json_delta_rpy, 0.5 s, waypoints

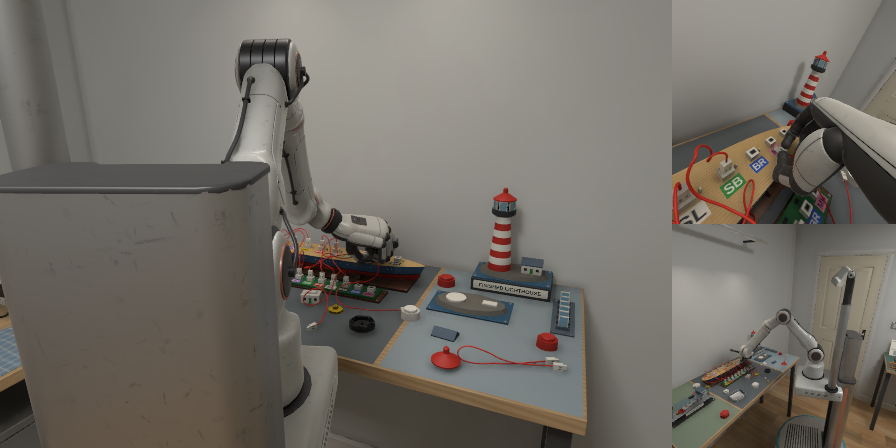R 714 -162 61, 35 -22 -91, 7 -96 26, 0, tips 25 52 155, 26 79 156, 9 63 92, -14 60 83, -31 58 75. Base. Camera -491 -192 534, 95 11 -29, 11 -99 -2

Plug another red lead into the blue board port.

{"arm": {"position": {"x": -0.1, "y": 0.2, "z": -1.6}, "thumb": {"thumb_x": 1.0, "thumb_y": 5.5, "thumb_z": -2.5}, "index": {"index_x": 1.2, "index_y": -5.5, "index_z": -1.9}, "middle": {"middle_x": 0.0, "middle_y": 1.6, "middle_z": -2.6}, "ring": {"ring_x": -0.2, "ring_y": 1.2, "ring_z": -2.4}, "little": {"little_x": 0.5, "little_y": 0.5, "little_z": -1.5}}, "base": {"forward": 0.1, "left": 0.0, "turn_left": 0.0}}
